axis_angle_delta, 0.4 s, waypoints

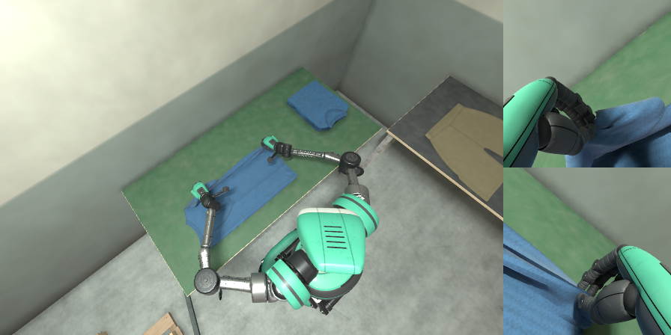R 679 -248 50, 31 0 -95, 95 0 31, 2, tips 16 42 123, 21 60 126, 4 59 125, -12 53 121, -28 55 109. L 675 222 127, 30 1 -95, -95 1 -30, 0, tips 15 -46 122, 20 -58 126, 4 -55 124, -12 -51 122, -28 -53 109. Base. Camera 133 259 1366, 34 -24 -91, -65 -76 -4

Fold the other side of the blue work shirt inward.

right position: 2.8 0.2 0.0; rotation: -0.17 -0.97 -0.18 0.2; gripper: 0.0; thumb: 0.2 2.0 -0.9; index: -0.1 -1.5 -0.6; middle: 0.1 -0.7 -0.3; ring: 0.0 0.1 0.1; little: 0.0 0.0 0.0
left position: 2.8 0.2 0.0; rotation: -0.74 -0.26 -0.62 0.2; thumb: 0.3 -1.8 -0.8; index: -0.1 1.6 -0.6; middle: 0.0 0.5 -0.2; ring: 0.0 -0.1 0.0; little: 0.0 0.0 0.0
base: -2.8 0.0 0.0
